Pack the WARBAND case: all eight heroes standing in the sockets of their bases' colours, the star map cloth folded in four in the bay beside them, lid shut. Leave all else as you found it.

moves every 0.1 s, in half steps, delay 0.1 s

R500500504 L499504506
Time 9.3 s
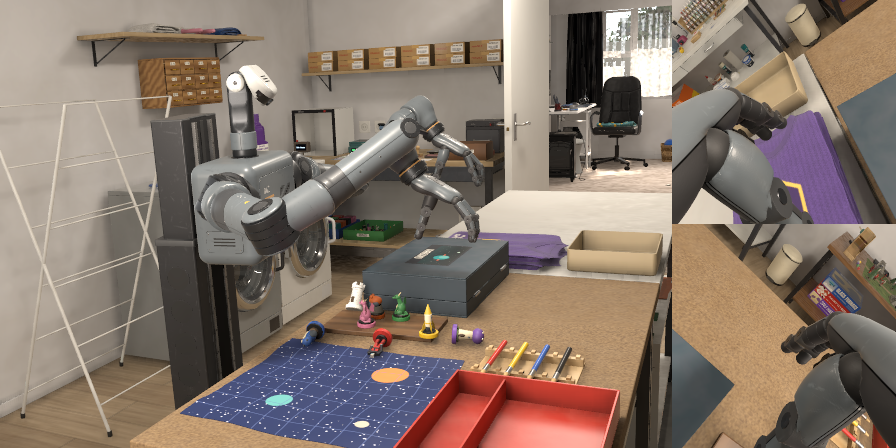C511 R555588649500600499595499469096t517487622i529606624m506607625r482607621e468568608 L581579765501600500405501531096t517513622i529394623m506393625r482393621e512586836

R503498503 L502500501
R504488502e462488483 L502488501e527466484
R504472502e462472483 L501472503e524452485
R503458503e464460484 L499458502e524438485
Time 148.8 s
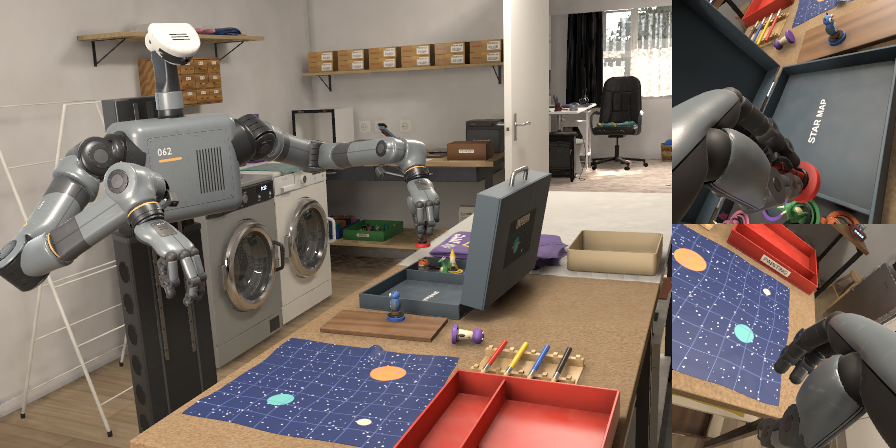C511 R427593578501600500574499433046t517515623i526578625m506578624r487540567e342586631 L553604732501600499474502597006t516466624i524445625m506442624r487458556e486565816

L535514593
L531528582502498501500
L523550550
L512566521
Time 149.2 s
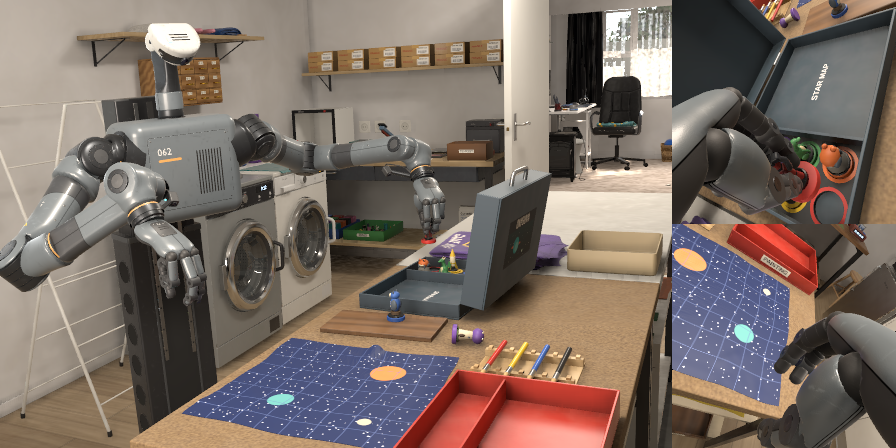C511 R427593578501600500574499433046t517515623i526578625m506578624r487540567e342586631 L558610749501600499473501596006t516466624i524445625m506442624r487458556e481567818

L506560505
L506542501
L504524500
Lt503489497i499508497m500503499r500499500
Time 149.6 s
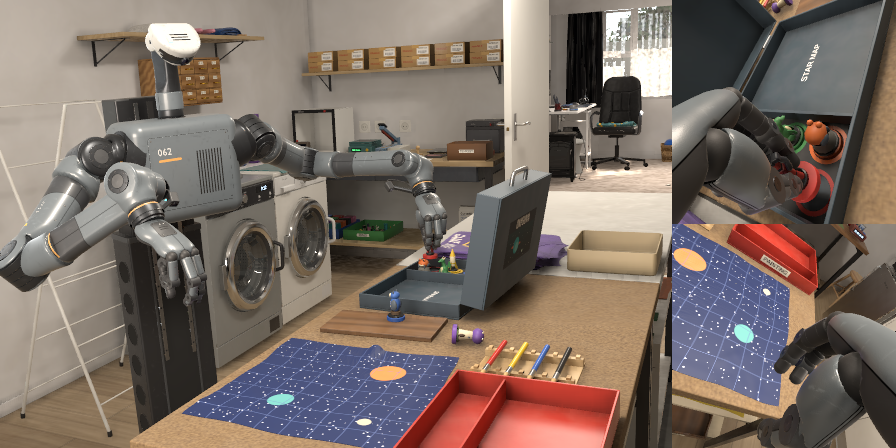C511 R427593578501600500574500433046t517515623i526578625m506578624r487540567e342586631 L559619749501600499473501596006t516466624i524445625m506442624r487458556e481569817

L505506502
hold
L505508502
L505518504502500496500
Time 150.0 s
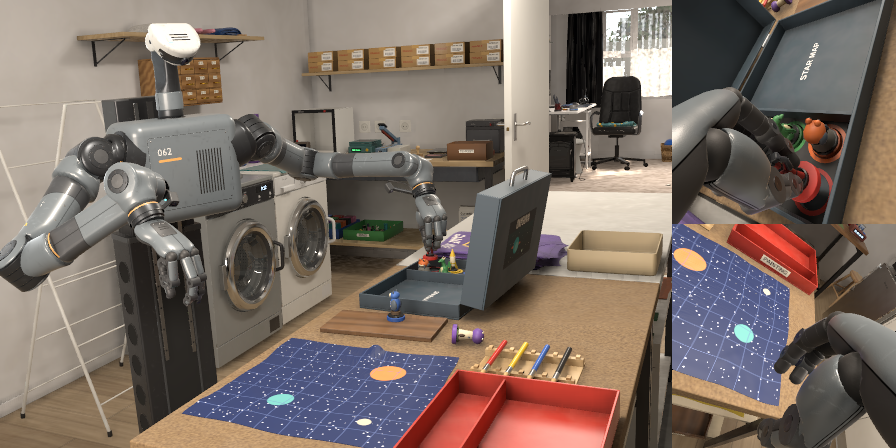C511 R427593578501600500574500433046t517515623i526578625m506578624r487540567e342586631 L559620749501600500473501596006t517466624i524445625m506442624r486457556e481569817

L506530507502500495500
L506534505502500495500
L510530502
L511526500501500498500
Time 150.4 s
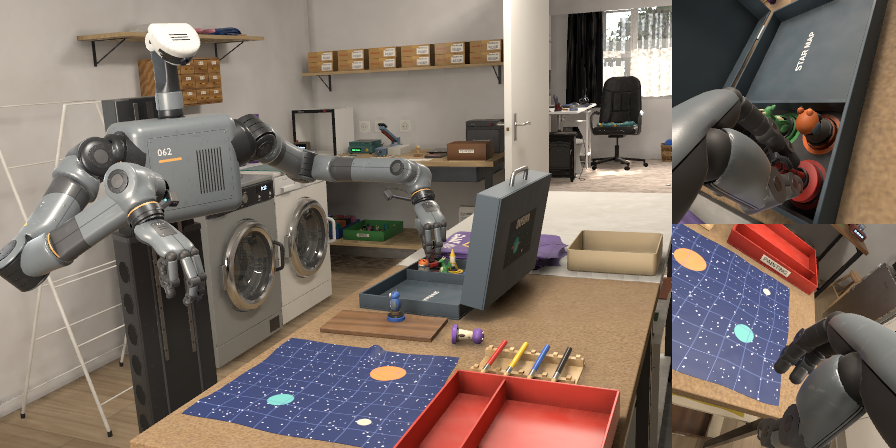C511 R427593578501600500574499433046t517515623i526578625m506578624r487540567e342586631 L559625750504600501473500596006t517466624i524445625m506442624r486457556e480571817

L512522497
L510518498
L508512501
L505510502
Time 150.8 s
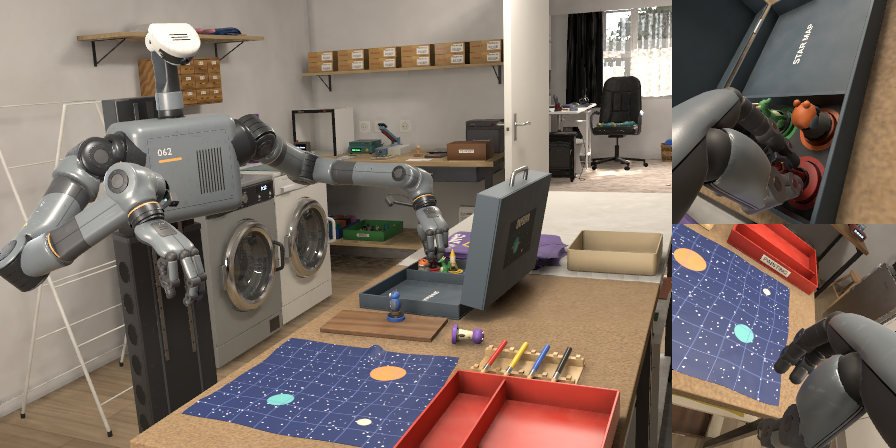C511 R427593578501600500574500433046t517515623i526578625m506578624r487540567e342586631 L560628749505600501473500596006t517466624i524445625m506442624r486457556e481572816

hold
hold
L505508502t502492498i499506498m500502499
Lt501497499i500502499m500501499
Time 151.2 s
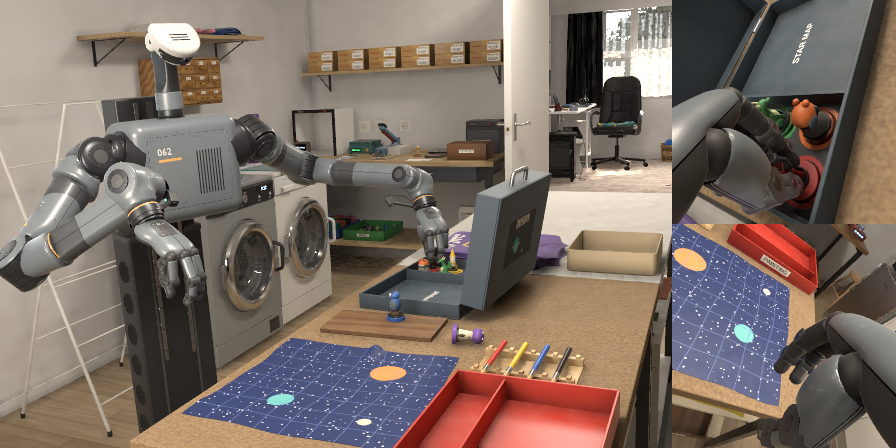C511 R427593578501600500574499433046t517515623i526578625m506578624r487540567e342586631 L560628749505600501473501596007t517467624i524444625m506442624r486457556e481572816

Lt500501500i500499500m500499500
Lt500501500i500499500m500499500
L505508502t500502500i500498500m500498500
Lt500502500i500498500m500497500
Lt500506500i501493500m500494500r500501502
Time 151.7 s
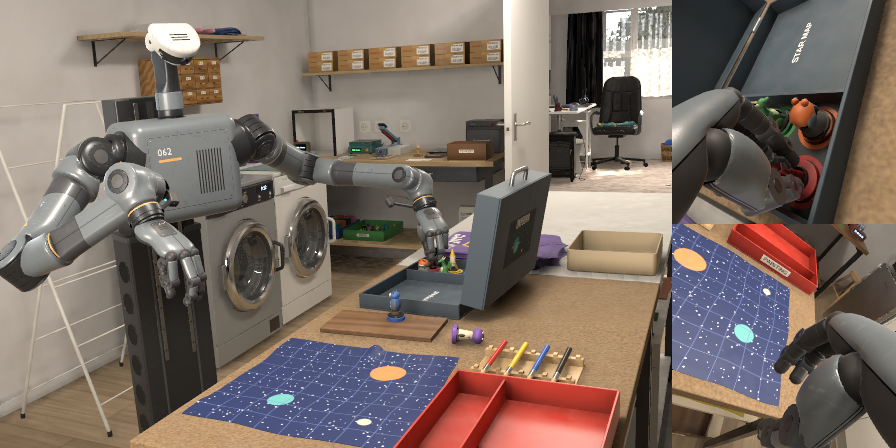C511 R427593578501600500574500433046t517515623i526578625m506578624r487540567e342586631 L560628749505600501473500596011t517468624i524442625m506440624r486457556e481572815

L505502502t500510500i501487500m500489500r500501505
L505486502t500514500i501485500m500485501r500501505
L505468502i501486500r500501505
L504452502m500493500r500501505e489470519
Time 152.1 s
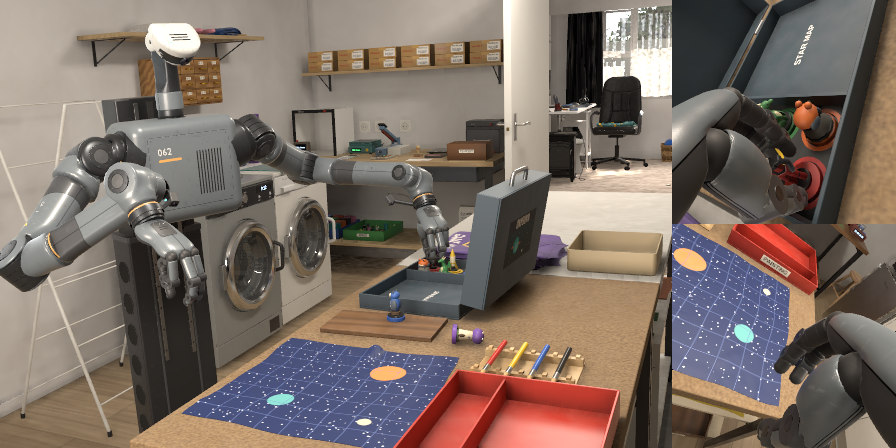C511 R427593578500600500574500433046t517515623i526578625m506578624r487540567e342586631 L560624749505600501473501596038t517481624i526427625m506425625r487458562e481571816

L502440501r500501504e491466520
L500424491499500502500r500501503e494466517
L496420479t500499500i500501500m500501500
L484446447499498502500
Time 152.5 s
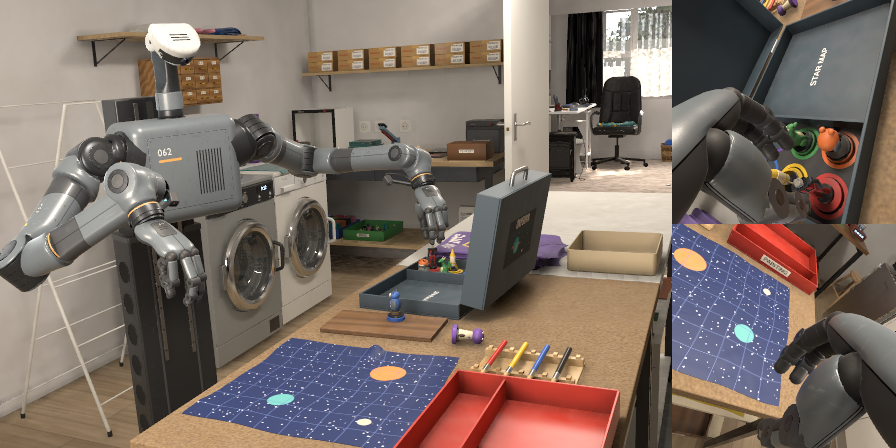C511 R427593578501600500574499433046t517515623i526578625m506578624r487540567e342586631 L559608747505600501472501596044t517483624i526423625m506423625r487460566e482566818

L475482419501498503500
L471502404
L470508401499500502500
L470510401
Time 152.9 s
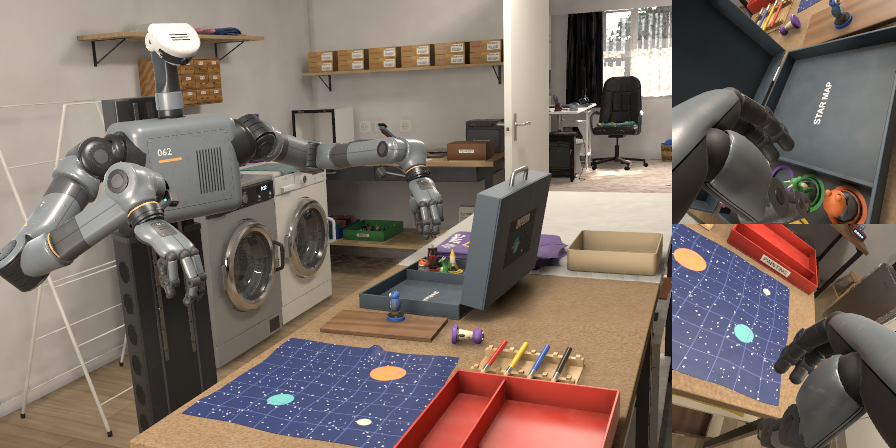C511 R427593578500600500574500433046t517515623i526578625m506578624r487540567e342586631 L552605727504600501471500596042t517482624i526424625m506424625r487460566e487564815

L469508403
L471508404499498502500e553474469
L471508404e560472459
L471508404
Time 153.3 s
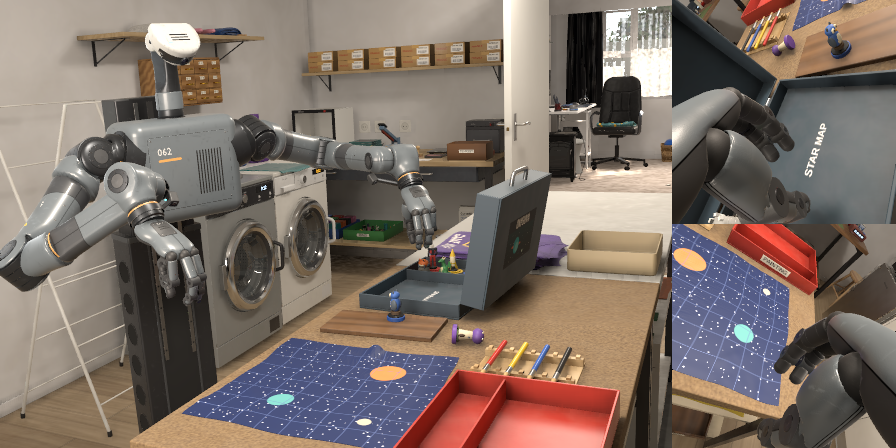C511 R427593578500600500574499433046t517515623i526578625m506578624r487540567e342586631 L544607702502600501471500596042t517482624i526424625m506424625r487460566e498560808

L471508404
L473508404497498501500
L472506406
L472506406
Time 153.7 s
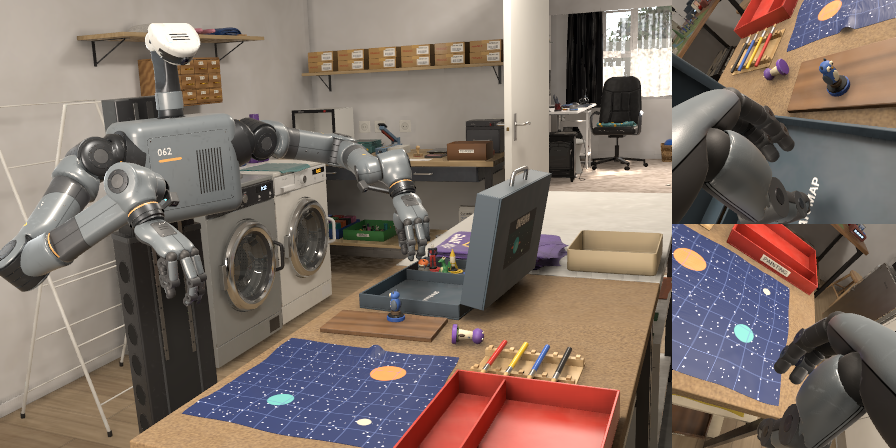C511 R427593578500600500574500433046t517515623i526578625m506578624r487540567e342586631 L537607683502600500470500595042t517482624i526424625m506424625r487460566e510560796

L473508404499498502500
L472508402
L470508401
L471506408
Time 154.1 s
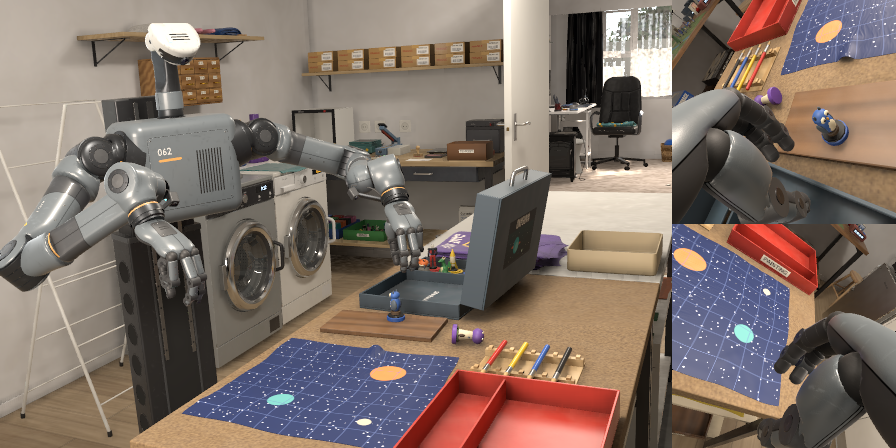C511 R427593578500600500574500433046t517515623i526578625m506578624r487540567e342586631 L529609658501600501469500595042t517482624i526424625m506424625r487460566e516570777

L474506420
L482506443497500501500
L490506465
L498506486
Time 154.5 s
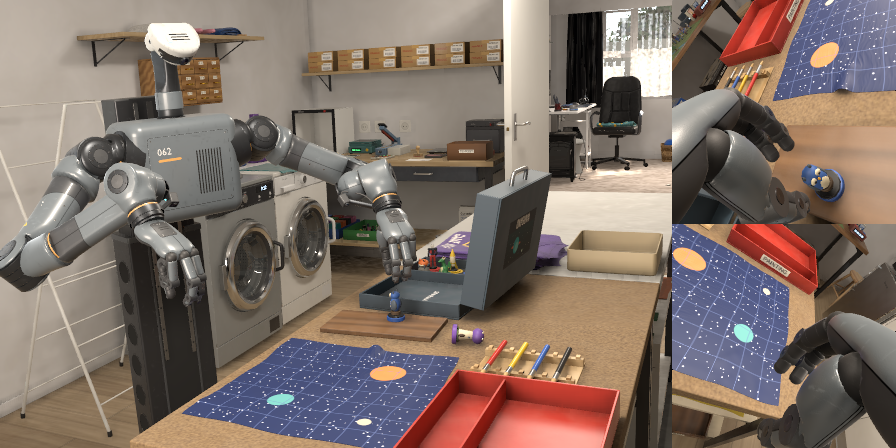C511 R427593578500600500574500433046t517515623i526578625m506578624r487540567e342586631 L526609647501600500469500595042t517482624i526424625m506424625r487460566e518575764

L501506498
hold
hold
L503526499
L503550499
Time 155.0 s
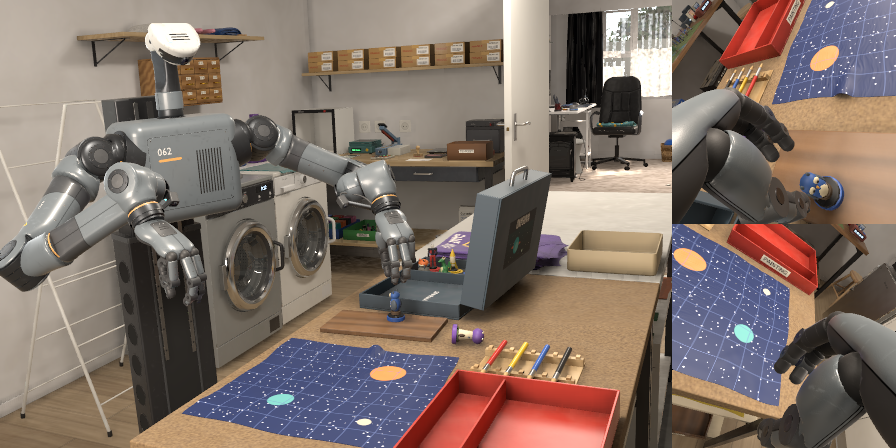C511 R427593578501600500574499433046t517515623i526578625m506578624r487540567e342586631 L525611646501600499469501595042t517482624i526424625m506424625r487460566e517576763

L504562500
L504562500t500497500i500504500m500503500
L502554501t500495500i499506500m500505500
L502540501t500495500m500505500
